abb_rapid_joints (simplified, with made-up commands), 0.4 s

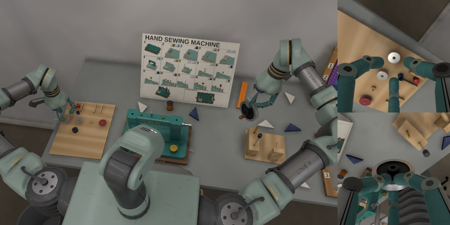R joints 101 54 -89 86 -114 123 -15, 498 -328 245, -13 20 -97, -99 -13 10, 13, tips 0 -13 144, 10 3 143, -18 10 146. L joints 87 67 -101 95 -119 91 63, 465 443 63, 0 0 -100, 47 88 0, 37, tips 0 26 146, 23 -13 146, -23 -13 147. Torso joints 410. Base. Camera -129 -91 1047, 56 7 -83, 14 -99 1
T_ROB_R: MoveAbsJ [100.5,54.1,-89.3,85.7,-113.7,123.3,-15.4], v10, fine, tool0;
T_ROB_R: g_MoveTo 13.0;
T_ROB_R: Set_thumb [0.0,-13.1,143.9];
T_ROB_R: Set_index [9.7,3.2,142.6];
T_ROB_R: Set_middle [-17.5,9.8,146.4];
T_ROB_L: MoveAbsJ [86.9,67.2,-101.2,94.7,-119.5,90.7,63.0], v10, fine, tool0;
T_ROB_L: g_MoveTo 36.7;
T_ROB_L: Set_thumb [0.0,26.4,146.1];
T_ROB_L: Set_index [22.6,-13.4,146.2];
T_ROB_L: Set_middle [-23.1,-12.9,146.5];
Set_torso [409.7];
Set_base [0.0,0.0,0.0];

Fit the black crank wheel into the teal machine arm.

T_ROB_R: MoveAbsJ [102.8,50.2,-92.5,88.0,-112.5,124.5,-31.9], v80, fine, tool0;
T_ROB_R: g_MoveTo 0.0;
T_ROB_R: Set_thumb [0.0,-9.5,141.9];
T_ROB_R: Set_index [1.8,5.7,139.6];
T_ROB_R: Set_middle [-2.4,0.7,138.3];
T_ROB_L: g_MoveTo 36.9;
T_ROB_L: Set_thumb [0.0,26.5,146.1];
T_ROB_L: Set_index [22.5,-14.1,146.1];
T_ROB_L: Set_middle [-23.0,-12.8,146.6];
Set_base [0.1,-0.1,0.0];
